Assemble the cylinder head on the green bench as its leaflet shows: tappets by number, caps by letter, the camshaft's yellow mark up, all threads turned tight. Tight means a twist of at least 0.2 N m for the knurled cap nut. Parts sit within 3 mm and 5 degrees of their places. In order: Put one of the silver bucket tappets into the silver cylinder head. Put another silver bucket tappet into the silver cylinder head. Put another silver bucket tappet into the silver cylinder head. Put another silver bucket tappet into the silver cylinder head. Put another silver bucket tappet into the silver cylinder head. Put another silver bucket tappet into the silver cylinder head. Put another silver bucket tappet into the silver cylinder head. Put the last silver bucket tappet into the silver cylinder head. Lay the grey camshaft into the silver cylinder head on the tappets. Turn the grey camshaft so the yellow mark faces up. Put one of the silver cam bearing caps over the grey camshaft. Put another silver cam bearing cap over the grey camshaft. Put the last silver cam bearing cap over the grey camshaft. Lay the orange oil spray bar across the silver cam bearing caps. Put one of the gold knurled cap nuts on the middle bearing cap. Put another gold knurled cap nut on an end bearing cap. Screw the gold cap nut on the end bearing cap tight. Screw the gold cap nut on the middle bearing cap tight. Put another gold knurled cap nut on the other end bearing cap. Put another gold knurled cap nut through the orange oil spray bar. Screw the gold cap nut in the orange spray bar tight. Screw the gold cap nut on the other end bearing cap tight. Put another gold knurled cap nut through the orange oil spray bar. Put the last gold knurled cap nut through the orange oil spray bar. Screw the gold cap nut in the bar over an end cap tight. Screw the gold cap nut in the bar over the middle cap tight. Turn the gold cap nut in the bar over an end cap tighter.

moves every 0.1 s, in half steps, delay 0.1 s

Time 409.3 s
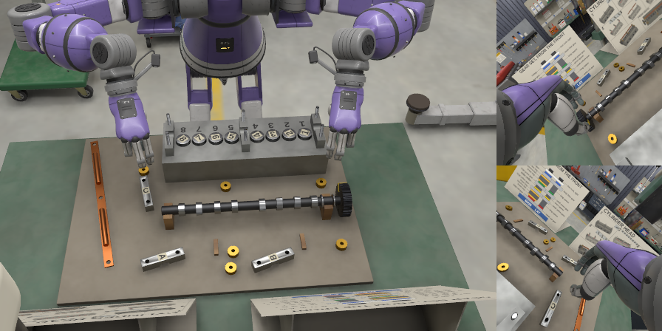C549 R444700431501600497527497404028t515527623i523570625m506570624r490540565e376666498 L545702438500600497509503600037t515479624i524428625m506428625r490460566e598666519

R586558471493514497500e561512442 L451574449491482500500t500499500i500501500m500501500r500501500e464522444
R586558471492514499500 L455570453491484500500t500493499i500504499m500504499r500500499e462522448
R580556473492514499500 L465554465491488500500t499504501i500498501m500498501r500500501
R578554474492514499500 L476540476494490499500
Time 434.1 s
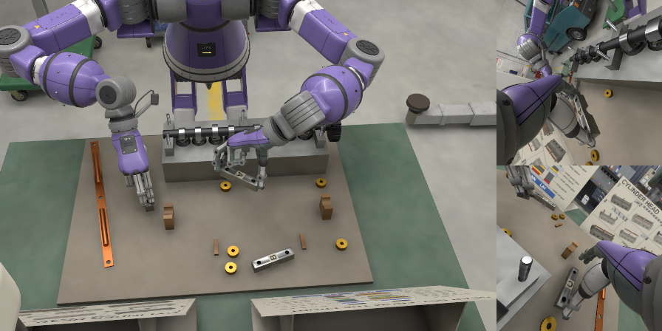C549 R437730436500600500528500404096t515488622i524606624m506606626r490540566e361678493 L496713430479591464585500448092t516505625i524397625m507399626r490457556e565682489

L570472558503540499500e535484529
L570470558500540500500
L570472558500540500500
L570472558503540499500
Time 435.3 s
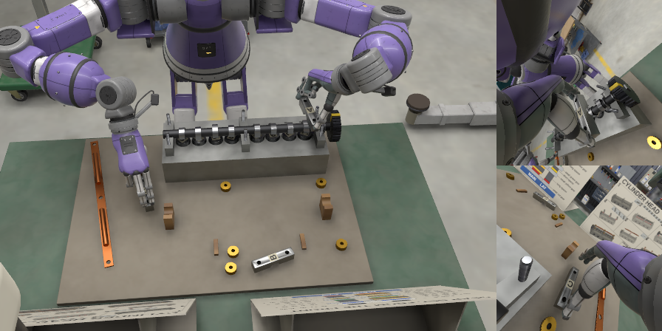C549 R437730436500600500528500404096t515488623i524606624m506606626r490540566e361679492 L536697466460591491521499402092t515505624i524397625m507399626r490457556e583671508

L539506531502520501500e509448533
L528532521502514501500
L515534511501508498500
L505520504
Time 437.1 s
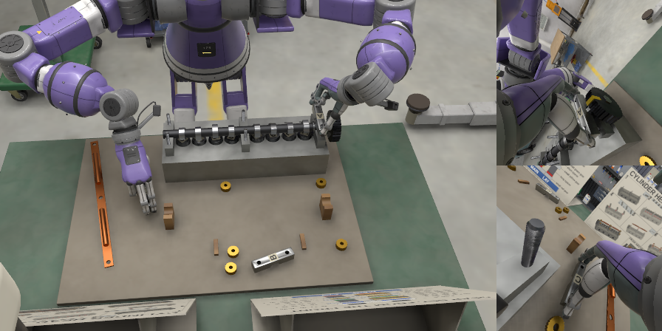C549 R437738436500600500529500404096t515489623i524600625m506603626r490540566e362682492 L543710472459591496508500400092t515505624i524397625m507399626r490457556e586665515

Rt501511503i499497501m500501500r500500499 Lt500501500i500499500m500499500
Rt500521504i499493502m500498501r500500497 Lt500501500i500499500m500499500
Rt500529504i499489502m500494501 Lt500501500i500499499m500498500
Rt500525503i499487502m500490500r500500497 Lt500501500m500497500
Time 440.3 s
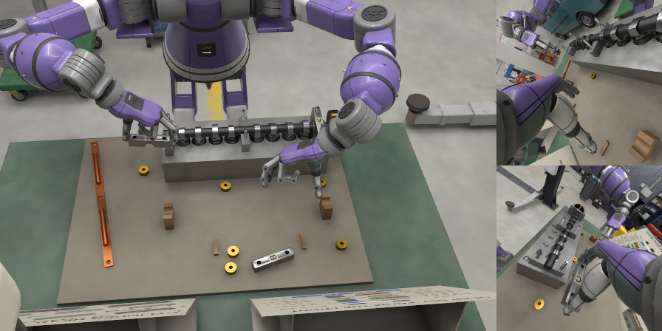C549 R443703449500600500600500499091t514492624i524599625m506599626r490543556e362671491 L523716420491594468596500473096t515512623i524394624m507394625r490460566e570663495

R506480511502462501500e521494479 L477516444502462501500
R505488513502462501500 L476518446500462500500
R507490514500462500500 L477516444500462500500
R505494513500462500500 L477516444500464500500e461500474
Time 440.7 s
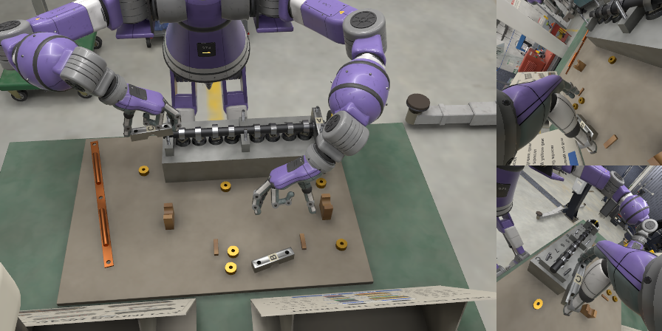C549 R444699451500600500596500526091t514492624i524599625m506599626r490543556e367670487 L518719408500595468600500500096t515512623i524394624m507394625r490460566e564663489

R506494511500462500500 L477518444500464500500e456498471
R508494512502462501500t502523503 L477518444500462500500e456508471
R507494514500462500500 L478522446502464501500
R507494514500460500500 L484534462502476501500
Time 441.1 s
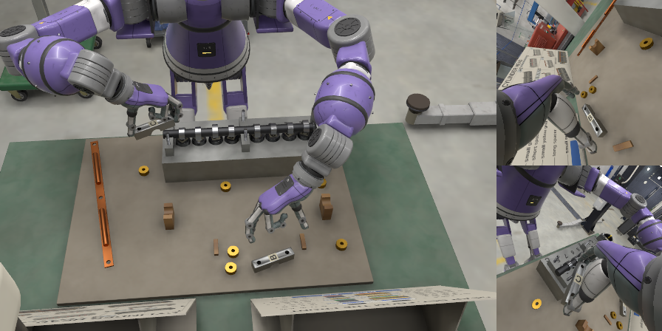C549 R445698454500600500586500551091t514492624i524599625m506599626r490543556e371670482 L514723396508595471597500526096t515512623i524394624m507394625r490460566e555664483

R505496513500462500500 L492544483501488498500
R507494514500462500500 L498530495
R507494514499462502500 L501510498
R507494514499462502500e531492479
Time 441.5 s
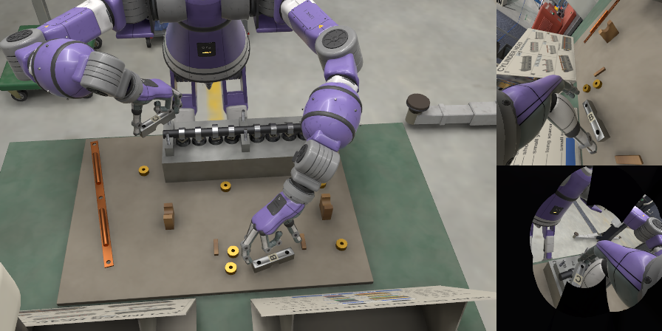C549 R446697457501600500568499573091t515492624i524599625m506599626r490543556e377670478 L512730391511596473593500537096t515512623i524394624m507394625r490460566e550668480

R506494511500462500500e527488484
R505494513502462501500
R507494514500462500500
R507496514500462500500
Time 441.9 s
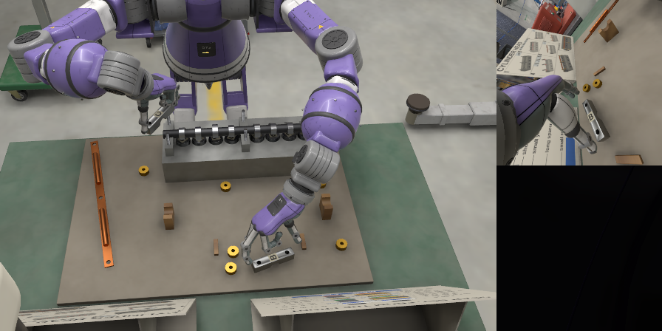C549 R447695460501600500545500589091t515492624i524599625m506599626r490543556e382668475 L512729391511595472593500537096t515512623i524394624m507394625r490460566e549669480

R508494512500462500500
R508494512500462500500e525486489
R507494514500462500500e524474491
R505494513499462502500e523470493
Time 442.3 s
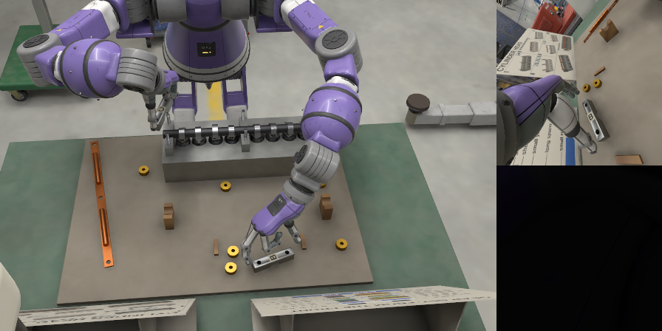C549 R449694462501600500519500598091t515492624i524599625m506599626r490543556e388668472 L512730391511595473593500537096t515512623i524394624m507394625r490460566e549669480

R505500513499464502500e520472496
R504520511500474500500e512478499
R504538506500484500500e502492501
R501538503e500500500
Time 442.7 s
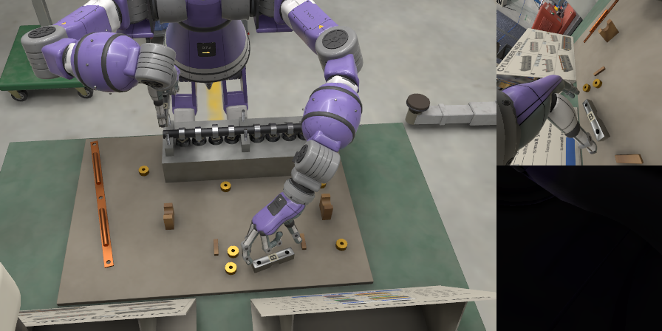C549 R450695465500600500495500600091t515492624i524599625m506599626r490543556e392662471 L512729391511595472593500537096t515512623i524394624m507394625r490460566e549668480

R500522500
R500506500500500500500
hold
Rt501522503i499484502
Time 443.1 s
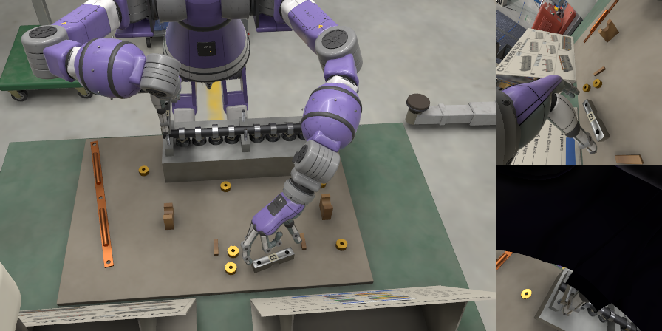C549 R450701465500600500492500600091t515492624i524599625m506599626r490543556e392662471 L512730391511596473593500537096t515512623i524394624m507394625r490460566e549669480

hold
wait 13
R500500500 L500502500
R501502498 L500512500
R501508498 L501524498
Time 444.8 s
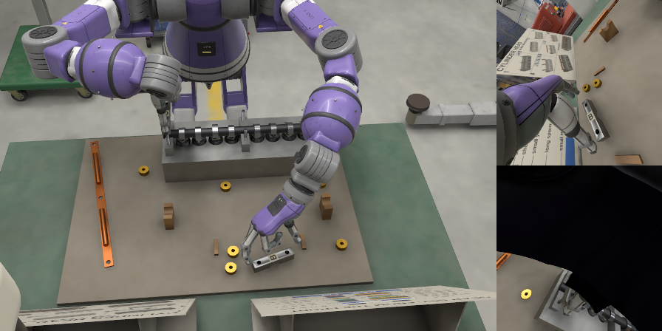C549 R450701465500600500492500600091t515492624i524598625m506599626r490543556e392663471 L512730391511595472593500537096t515512623i524394624m507394625r490460566e549669480

R501516498 L502532496499498502500
R500526500 L502534496
R500534500 L500530500500500500500
R500540500 L500524500t500492502i500507502m500503500
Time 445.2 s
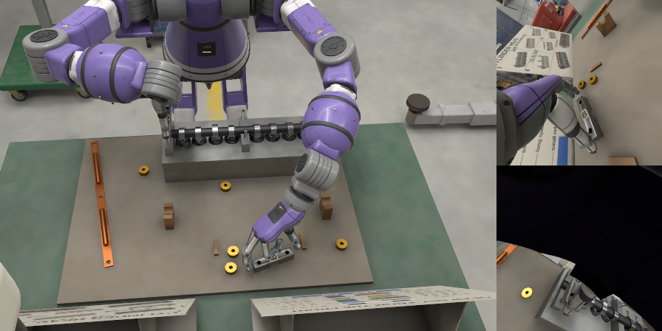C549 R450705465500600500492500600091t515492624i524598625m506599626r490543556e392664471 L512736391511596472593501538096t515512623i524394624m507394625r490460566e549673479

R500538500 L500514500t500490502i500510502m500508500
R500532500t500517503i500488502m499492501 Li500508501m500512500
R500520500t500505501i500496501m500497500 Lt500497501i500501500m500499500
Rt500499500i500501500m500501500 Lt501488503i500504502m500501501r500500499
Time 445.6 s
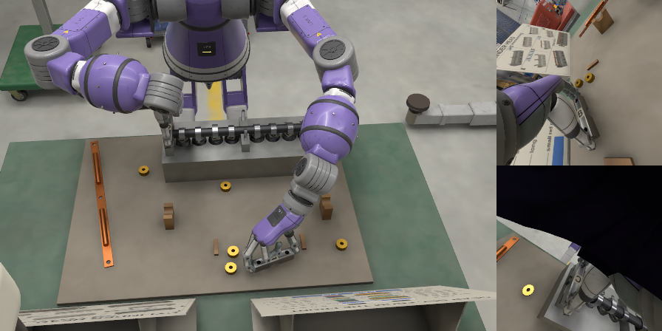C549 R450712465500600500492500600092t514491624i524598626m506599626r490543556e391669471 L512739391511595472593500538093t515509624i524400625m507400625r490460566e548675479

Ri500501500m500502500 Lt501477503i499509502m500505501r500500497
Rt500499500i500502500m500502500 Lt501472503i499513503m500511501
Rt500499500i500502500m500503500 Li499514502r500500497
Rt500498499i500505499m500505500r500499501 Lt502475502r500500497
Rr500499505
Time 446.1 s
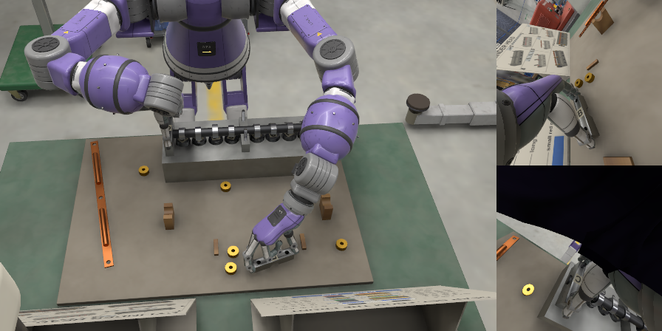C549 R450713465500600500492500600096t514489623i524602625m506601626r490543556e391669471 L513739391511595472593500538092t514506625i524399626m507400626r490460563e549674479

Rr500499505 Lr500500497
Rt501500500m500501499r500499505
Rr500499505 Lr500499497
Rr500499504
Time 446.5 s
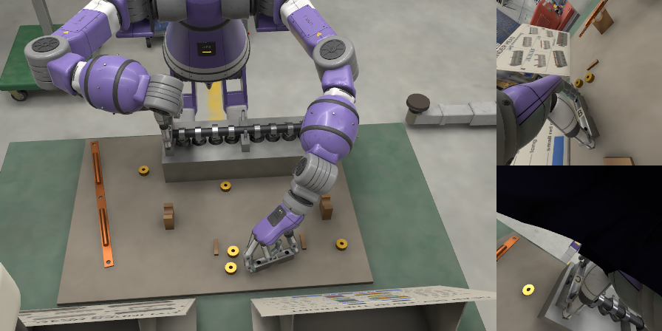C549 R450713465500600500492500600096t515487623i524606624m506605626r490542561e391669471 L512739391511595472593500538091t515507624i524400625m507400626r490460559e548675479

Rm500501500r500499503
Lm499509500r500499498
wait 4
R500498500 L498498499
R500480500 L498482499t503474503m500509500r499499500
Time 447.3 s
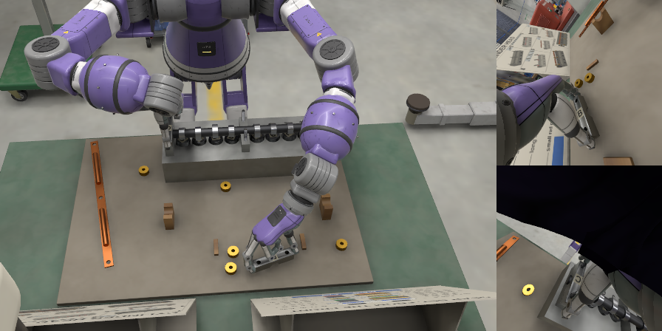C549 R450713465500600500492500600096t515488623i524606624m506607625r490540566e391669471 L512739391511595472593500538091t514507624i523400625m506400626r490458556e548675479

R498460499500502500500e499474502 L498462504500496500500
R494452495500512500500 L495442526498486499500e535430520
R491460491500524500500 L491440555500476500500e547400536
R487472485500534500500 L485440572500466500500e539386546
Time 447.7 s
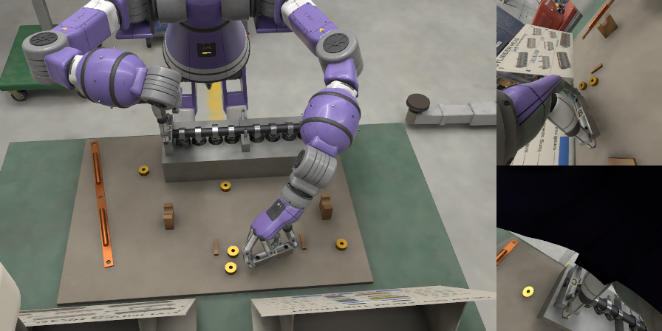C549 R450706465500600500495500600096t515488623i524606624m506607625r490540566e390665471 L512733393513595473591500541091t516506625i523400625m506400626r489457556e552668481

R487488485500538500500 L483454582502462501500e525394546
R486494483500536500500 L479456581501462503500t500475502e508398545
R488496484500536500500 L481460581501464503500e500410544
R485496485500536500500 L480462583502464501500e508438541
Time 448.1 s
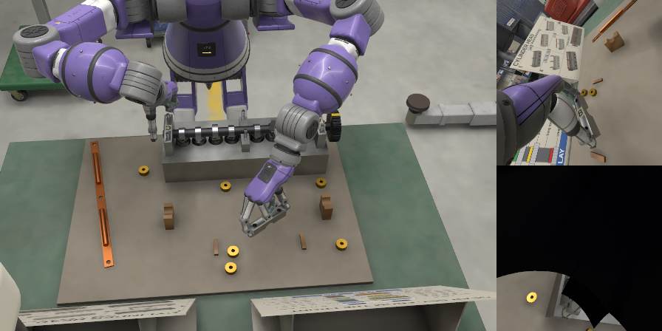C549 R447702462500600500520500598096t515488623i524606624m506607625r490540566e385664474 L509722408519595476578501563091t516506625i523399625m506400626r489457556e557645490

R485494485500536500500 L481458581502462501500e526472536
R488496484500538500500 L482456580502460501500e535498529
R488496484500538500500 L483456582502460501500e532508521
R485496485500538500500 L483456582503460499500t499476502e526514511
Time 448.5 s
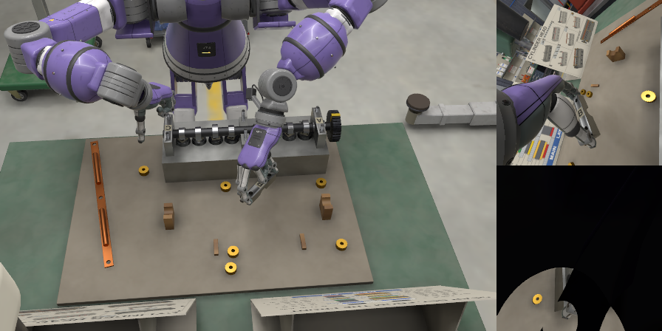C549 R444701458500600500545500589096t515488623i524606624m506607625r490540566e380664477 L505713425523595482559501581091t516506625i523399625m506400626r489457556e561637498

R485494485498538499500 L482456580501460498500e514514502
R486498483500538500500 L483458582503460499500e504512495
R486496483500538500500 L483458582502460501500e488492497
R486494483500536500500 L484460580502460501500e476480494
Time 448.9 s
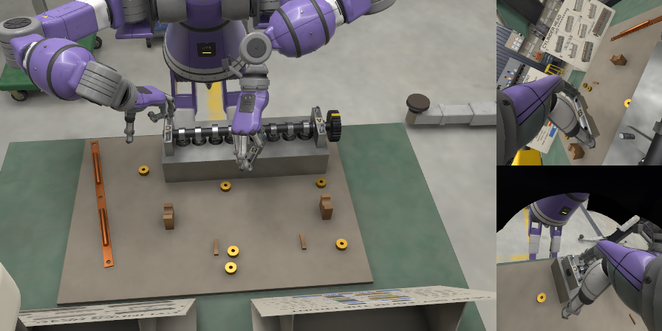C549 R441701455500600500567500574096t515488623i524606624m506607625r490540566e374663481 L502704443528595489535501594091t515506625i523399625m506400626r489457556e565640500

R485496485498536499500 L483466582503460499500e468478488
R485496485498538499500 L483468582503460499500
R487498485500538500500 L484474580503462499500
R487496485500538500500 L486498561503470499500
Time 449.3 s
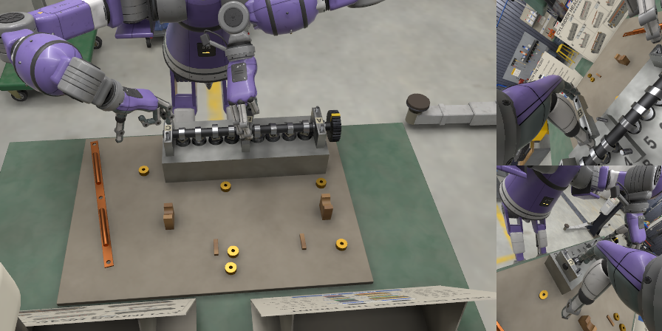C549 R439700451500600500585500553096t515488623i524606624m506607625r490540566e369663486 L498697460529596496508502600091t515506625i523399625m506400626r489457556e560635498

R486494483500536500500 L491526540503482499500
R486496483500536500500 L496534518505490498500
R486496483500538500500 L499524506
R487496485498538499500
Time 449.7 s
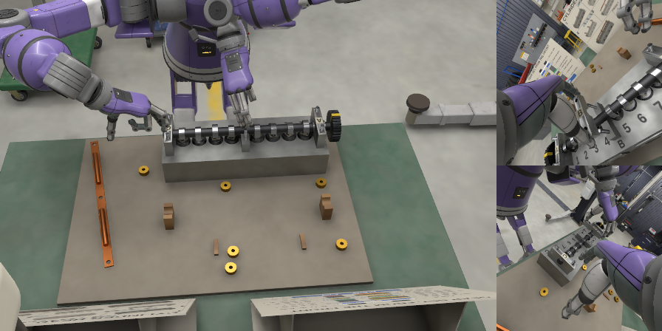C549 R436699448500600500596500529096t515488623i524606624m506607625r490540566e365664490 L496699469530596501492501600091t515506625i523399625m506400626r489457556e553632496

R487494485498538499500e482494525 L499504502
R488494484500538500500e482494525
R486496483500538500500e487494518
R486498483500538500500e484500521
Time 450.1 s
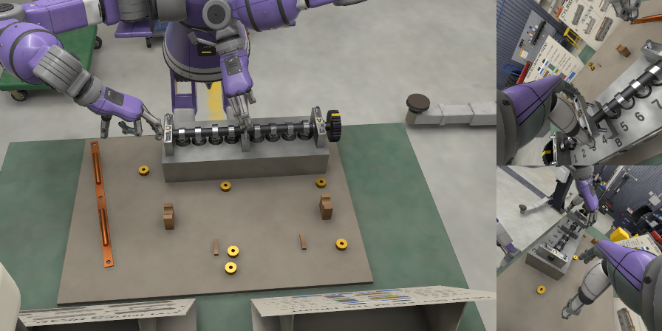C549 R433697445500600500600500502096t515488623i524606624m506607625r490540566e361663494 L496701469530595502492500600091t515506625i523399625m506400626r489457556e552633495

R485494485498538499500e487496518
R487494485500536500500e487498518
R485496485500536500500e492496514
R486496483500538500500e491494516
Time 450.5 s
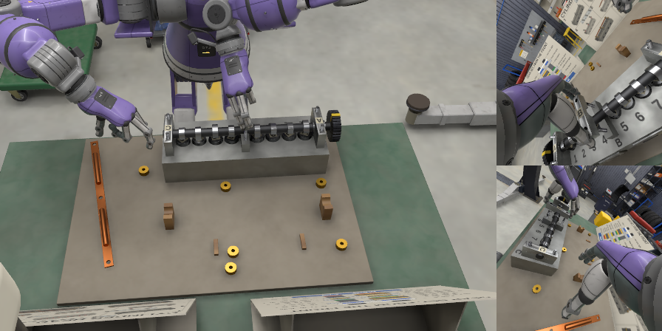C549 R430697441500600500597500475096t515488623i524606624m506607625r490540566e358662498 L496701469530595502492500600091t515506625i523399625m506400626r489457556e553633495

R486494483498538499500
R487496485500538500500
R485496485499538502500
R486496483499538502500
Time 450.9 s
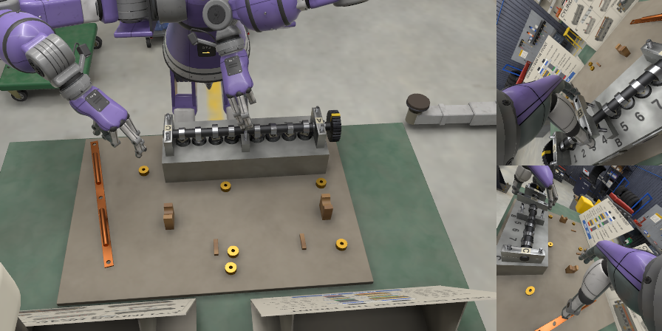C549 R427696438500600500586500450096t515488623i524606624m506607625r490540566e356661501 L496701469530595503492500600091t515506625i523399625m506400626r489457556e553633495

R488496484500536500500
R488496484500536500500
R485496485500538500500
R485496485500538500500
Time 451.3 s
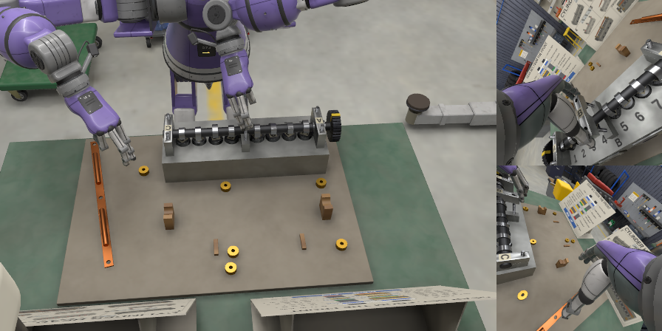C549 R425695434500600500570500429096t515488623i524606624m506607625r490540566e355661502 L496701469530595503492500600091t515506625i523399625m506400626r489457556e553633495

R487496485500538500500
R488496484499536502500e505484498
R488496484499536502500
R490494487498530499500 L500498500
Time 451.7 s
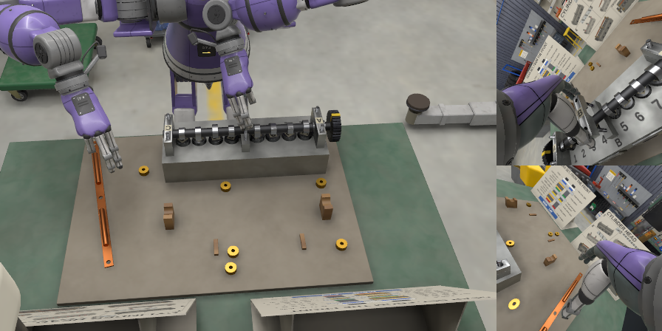C549 R422694431500600500548500412096t515488623i524606624m506607625r490540566e356659502 L496701469530595503492500600091t515506625i523399625m506400626r489457556e553633495

R493496492498522499500
R495498496
hold
hold
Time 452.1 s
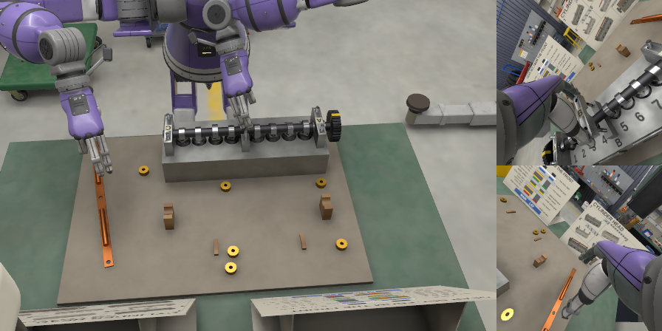C549 R420693429500600500533499406096t515488623i524606624m506607625r490540566e356658502 L496701469530595502492500600091t515506625i523399625m506400626r489457556e553633495

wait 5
R498500499500502500500
Lt501477502i499515502m501510500
R500500500
hold
